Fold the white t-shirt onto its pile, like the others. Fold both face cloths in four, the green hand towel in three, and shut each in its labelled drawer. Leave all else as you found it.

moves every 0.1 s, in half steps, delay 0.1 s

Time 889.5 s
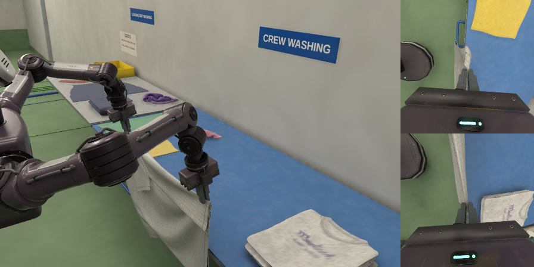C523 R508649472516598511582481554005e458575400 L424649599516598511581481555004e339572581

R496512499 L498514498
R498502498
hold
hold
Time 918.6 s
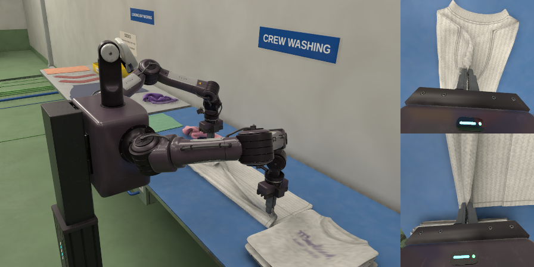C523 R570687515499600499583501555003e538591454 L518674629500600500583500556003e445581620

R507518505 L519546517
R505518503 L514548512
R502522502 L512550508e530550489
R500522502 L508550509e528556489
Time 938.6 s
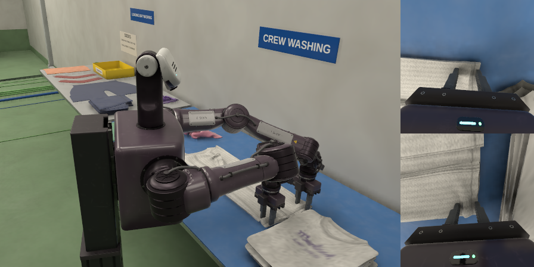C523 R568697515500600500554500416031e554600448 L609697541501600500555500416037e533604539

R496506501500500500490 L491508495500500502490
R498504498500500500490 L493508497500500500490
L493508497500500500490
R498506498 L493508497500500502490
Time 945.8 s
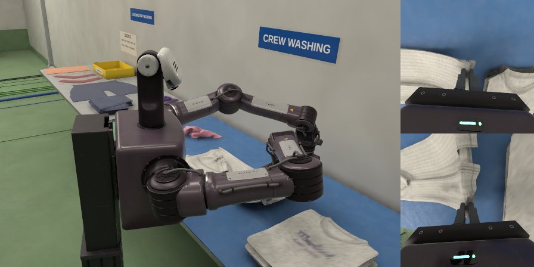C523 R566672518493593537553535423008e560594419 L606671544506600495554493416007e527588553

R496440503509500503500 L494442499499500496500
R496452501507500503500 L494452501
R496466501504500501500 L496468501
R498482500 L498484500
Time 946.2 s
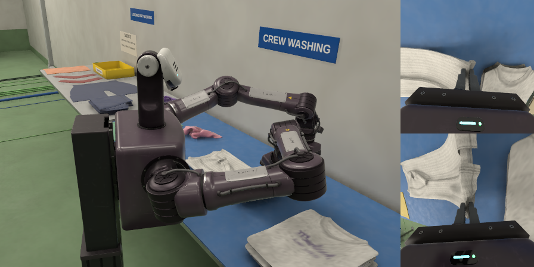C523 R566659518491590543552541425008e558589414 L606658544508600495554491416007e525582554

hold
hold
hold
hold
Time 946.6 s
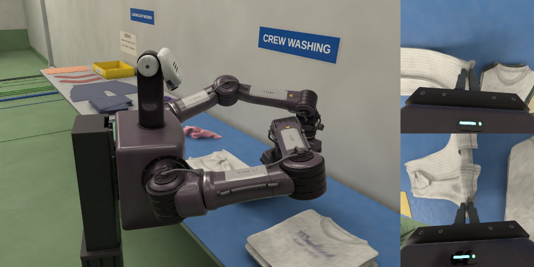C523 R566657519491590544552541425008e558589415 L606657544508600495554492416007e525581553

hold
hold
B499502500
B497509500
B493519500
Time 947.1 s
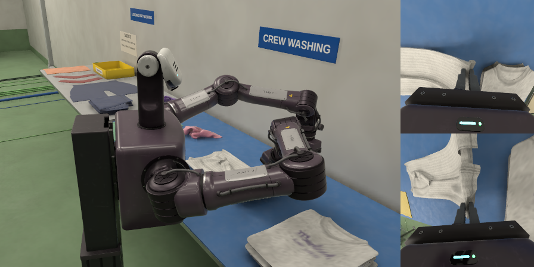C523 R566657519491590544552541426008e558589415 L606657545508600495554492416007e525581553

B489530500
L489498508 B486540500
B484548500
B481553500
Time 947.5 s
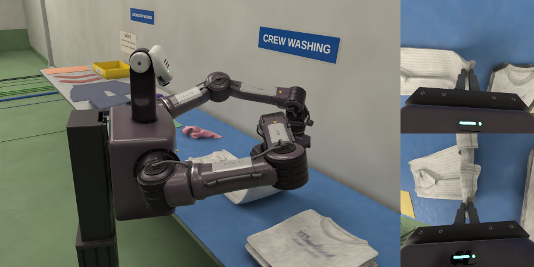C523 R557657532491590544552541426008e551589426 L597657558508600495554492416007e517581565

B480556500
B479558499
B479559499
B480557500
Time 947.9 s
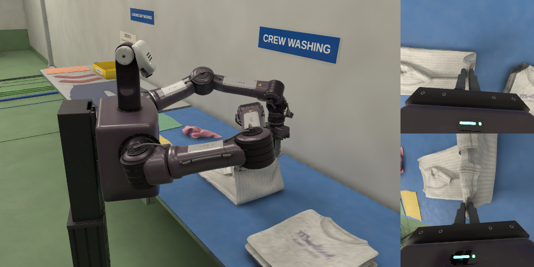C523 R542657555491590544552541425008e537589448 L583657580508600495554492416007e503581587

B482552500
B484546500
B486539500
B489530500
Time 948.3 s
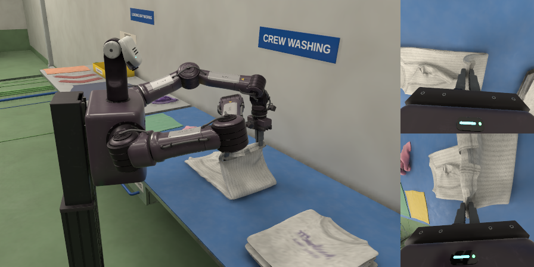C523 R529657576491590543552541425008e523589469 L570657601508600495554491416007e490581608

B493520500
B497509500
hold
R501498494502500502500
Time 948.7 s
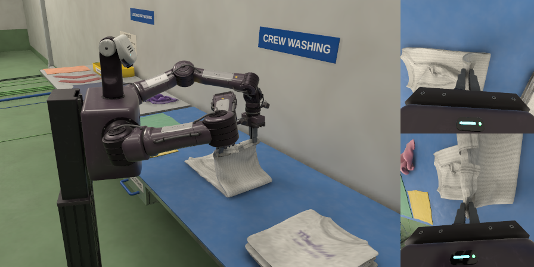C523 R525657582491590543552541425008e517589477 L565657607508600495554491416007e485581616

hold
hold
hold
hold
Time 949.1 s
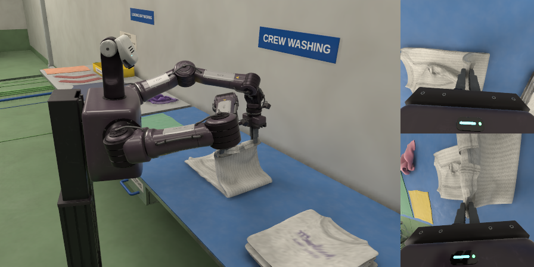C523 R525657581491589544552542426008e518589477 L566657607508600495554492416007e484581616

hold
hold
hold
L496498499
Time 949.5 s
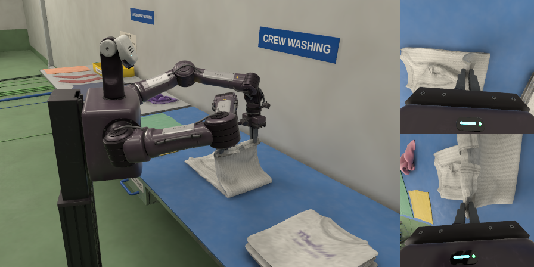C523 R525657581491589544552542426008e518589477 L566657607508600495554492416007e484581616

R494500501 L494498501
R490504510 L488504510
R485508519 L481510520502500502500
R479514528502500500500 L477514529
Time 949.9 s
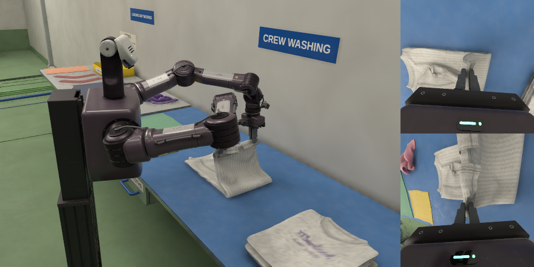C523 R524658583491589544552542426008e518590479 L564658609507600496554493416007e483581619

R476518535 L473518533502500502500
R474518535502500502500 L472520535504500501500
R475520533 L474520535505500503500
R475522533502500502500 L473520533503498504500
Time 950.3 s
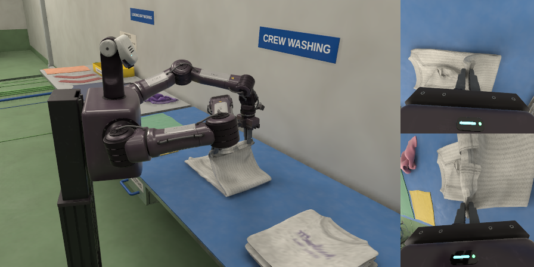C523 R519662591490589545552543426008e518593484 L559662616506600498554495416007e481582624

R477522530 L475524531503498504500
R477522530504498499500e497510531 L475524531505500503500
R477524530 L475524529
R477522529 L475522529502500502500
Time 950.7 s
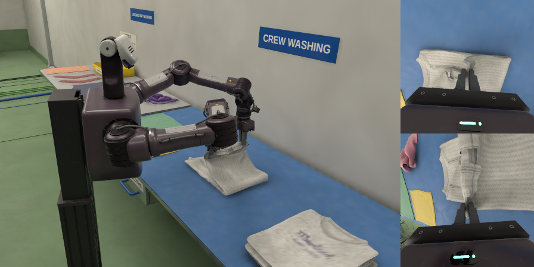C523 R514669599490588546553544427008e518596493 L554669625504600501554498416007e477584631

R476524527502500502500 L477524529502500502500
R478526526 L478526526502500502500
R480526526502500502500 L478526526
R480526526 L478528526500500502500
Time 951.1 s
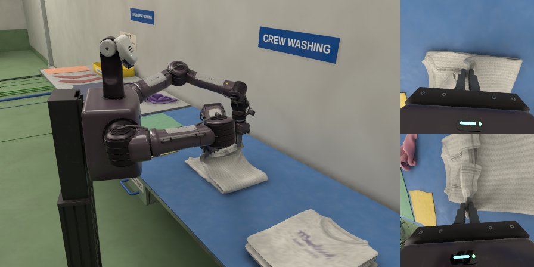C523 R510674605489588547552545428008e517599497 L550674631503600502555500416007e476585634

R480528526 L478530526
R480530526502500502500 L478530526
R480530524 L478530524498500500500
R481532522504500499500 L480530524
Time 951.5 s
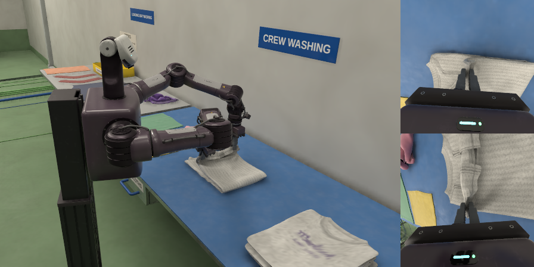C523 R506681611488587548552547428008e516604504 L546681637502600501555500416007e473588639

R480532522e493518528 L480532524500500502500
R482532524 L480532522
R483530521502500502500 L481532520
R486524515 L487524517500500500500
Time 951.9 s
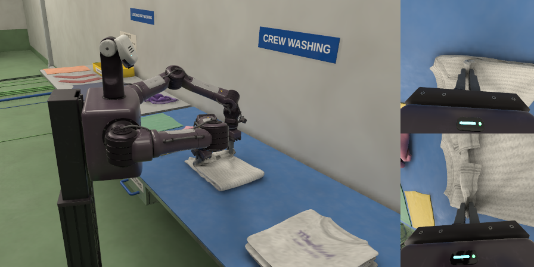C523 R502689617488586549552548429008e514608510 L542689643501600501555500416007e471592642

R491516508 L491514508e504522501
L494506501
R498500498 L496500499500498500500
L498498498
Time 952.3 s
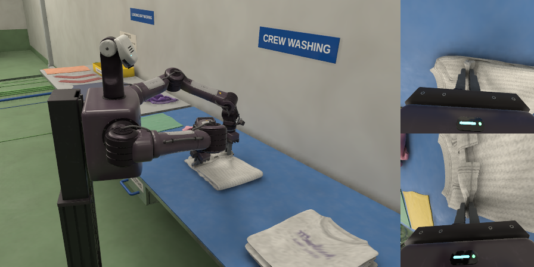C523 R501692619488586549552548429008e513611512 L540692645501600500555500416007e470595644

hold
hold
L492500503
L490500510500500502500
L490500514
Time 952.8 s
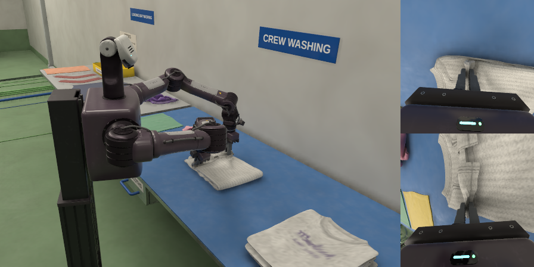C523 R501692619488586549552548429008e513611512 L540692646500600500555500417007e469595645

L490500512
hold
L496498501
hold
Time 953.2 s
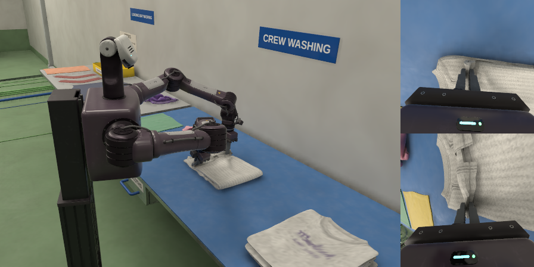C523 R501692619488586549552548429008e513611512 L538693648500600500555500416007e468595645

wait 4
L500500498
hold
hold
hold
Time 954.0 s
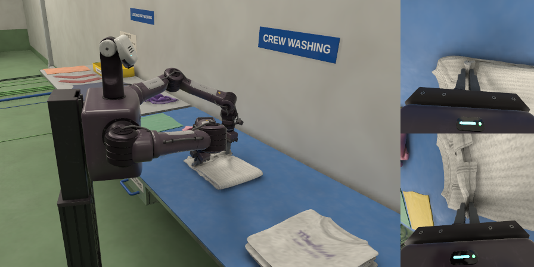C523 R501692619488586549551548429008e513611512 L539693648500600500555500417007e469596645

R498500498500500500524 L498498498500502500525
hold
hold
hold
hold
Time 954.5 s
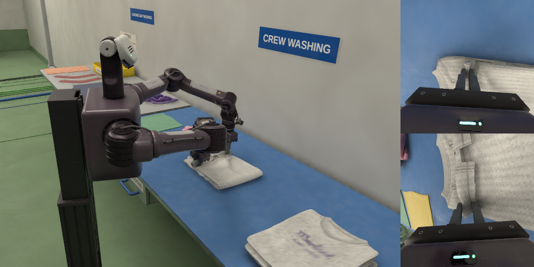C523 R500692619487586549552548429032e513611512 L539693648500600500554500416018e469596645

R499498496
hold
hold
hold
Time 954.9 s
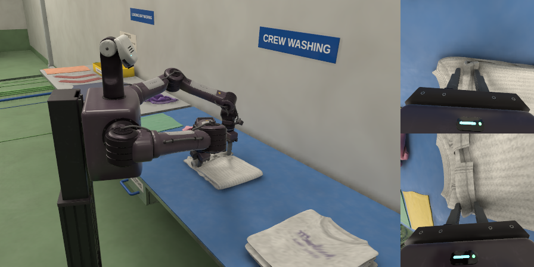C523 R501692619487586549551548429032e513611512 L539693648500600500554500416032e469596645

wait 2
R495498505 L494498501
R489498516502500500500 L491498506
R482498525502500502500 L486498515
R477496532505500503500 L481496522
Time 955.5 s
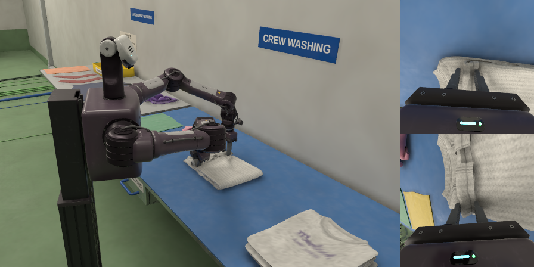C523 R500692621487586550551549429032e512612514 L538693649500600500554500416032e468596646

R476494535e482520525 L476494527
R475492533504498501500e482522524 L475492531
R481486528507498503500e487510521 L477486529
R485480519 L480480524
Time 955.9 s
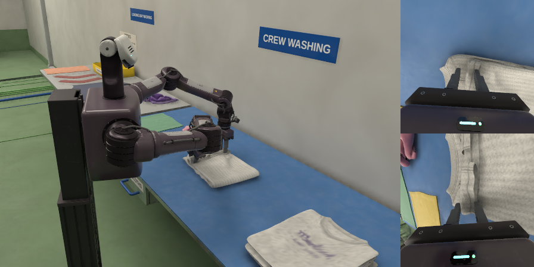C523 R495691629486584552551551431032e509615519 L534692655500600500554500416032e464595649

R491474508 L488476512
R498472498499502496500 L496472501
R505470491497502494500 L499470494
R506468489497500496500 L503466491
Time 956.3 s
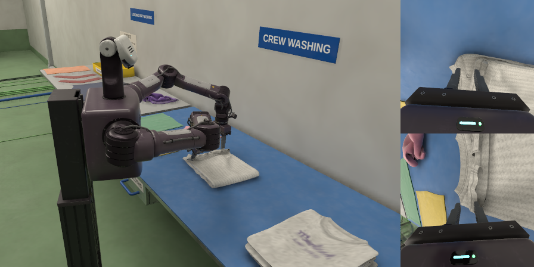C523 R493686632486583553551552432032e508613521 L531687659500600500554500416032e461593651

R507466484497500496500 L504464487
R510464478495502495500 L507462481
R517460471495502495500 L511458472
R522458462497500496500 L516456465
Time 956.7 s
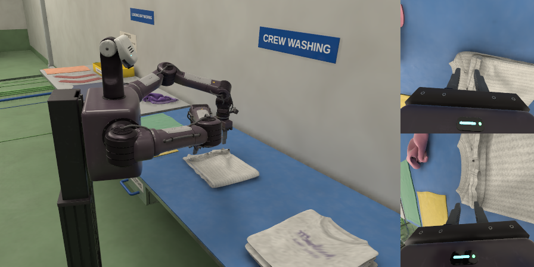C523 R496678628490586550552548429032e510607518 L533679656500600500554500416032e461588649

R522462464497500496500 L516460467
R519472468e509476480 L515470471
R509484480498500498500 L507484483e514492485
L501492494
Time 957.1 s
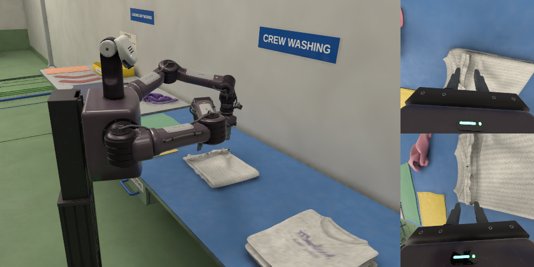C523 R500671621492587549553546428032e512603513 L537672650500600500554500416032e464586647

R498498498
hold
hold
B502494498
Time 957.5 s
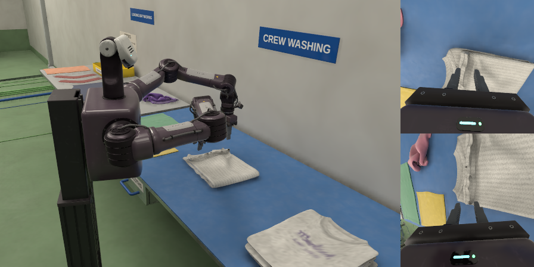C523 R501670621492587548553545428032e512601513 L537671650500600500554500416032e464585646

B506481494
B510467489
L503496485502500500500 B512462487
B511466488
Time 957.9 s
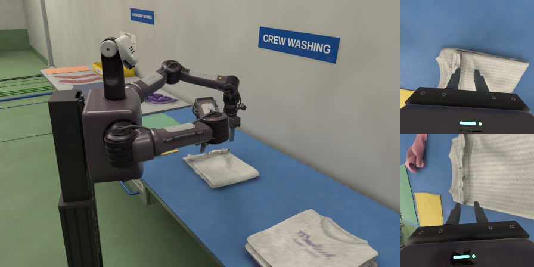C523 R506670613493587548552544427032e516601504 L542671642500600499553499415032e470585638

B507479493
hold
hold
hold
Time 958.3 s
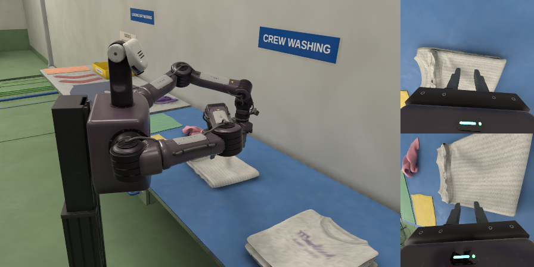C523 R514670600494587549550545426032e521601494 L551671627500600500551500414032e477585629

hold
hold
hold
hold
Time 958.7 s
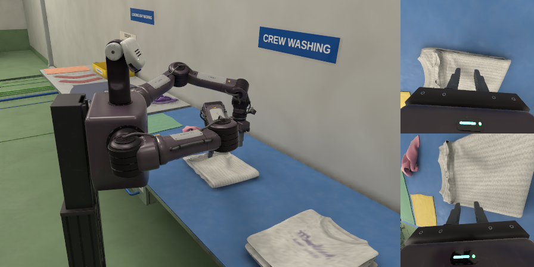C523 R514670601494587549550545426032e521601493 L551671628500600500551500414032e478585628

hold
hold
L498498498
R502500489498500498518 L502500487500500500518
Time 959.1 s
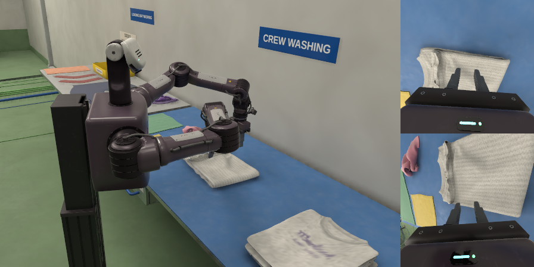C523 R513670602494587549550545426032e521601493 L550671629500600500551500414032e477585629

R506506479493502497500 L508506474500502500500
R509514470489504494500 L516512463
R513518461482506491500 L522516453500502500500
R515520457480506491500 L525520447500504500500
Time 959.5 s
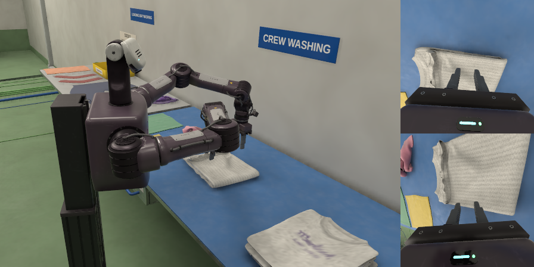C523 R515672598497590544550540423037e521601493 L553673624500600500550500414035e480586627

R514522455478506492500 L525520445
R514524453478506490500 L524520443502504500500
R516522454480506489500 L525520445
R516520454480506489500e491488516 L525520445500504498500
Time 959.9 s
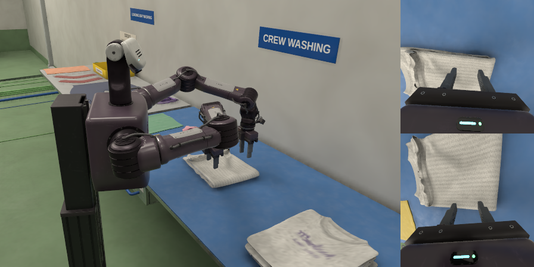C523 R519678587506596527548521415050e519598496 L560678611500600500547501412050e489590618

R516520454478506490500e489490518 L527520444
R511518459480504491500e489492518 L522516451500502500500
R509512470487504494500e492496514 L516512463500502500500
R505506481491502497500 L508506478
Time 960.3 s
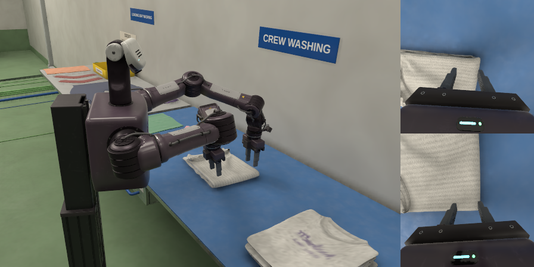C523 R522682579513598513546506411050e518596498 L565682601500600500546500411050e493592612

R500502490 L500500490
R497500496500500498500
hold
L498498498
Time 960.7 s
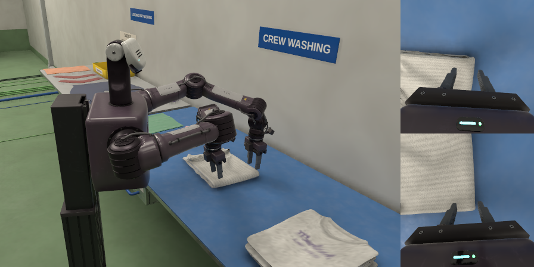C523 R523683577515598509545502411050e517596499 L566683598500600500545500411050e495593610

hold
hold
R500500498 L497498496
hold
R499498496 L497498496
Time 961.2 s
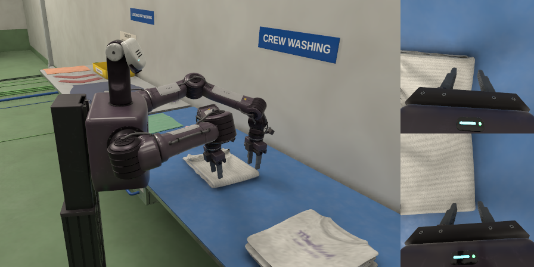C523 R523684577515598510545502411050e517596499 L566683598500600500545500411050e495593610

hold
hold
R498506500 L498508498
R498516502 L496516501
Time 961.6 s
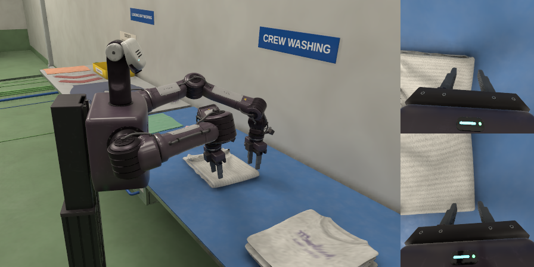C523 R523684577515598510545502411050e517596499 L566684598500600500545500411050e495593610

R496526503 L494526503
R498530502 L494530503500502500500
R499532504 L492532501
R497532505 L492532501
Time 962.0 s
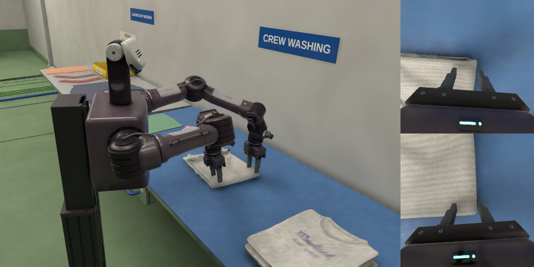C523 R523691578515598509545502411050e517600501 L565691599500600500544500410050e495597611

R498524502500500500500 L494524501
R498514500 L496516501
R498506498
L497500496
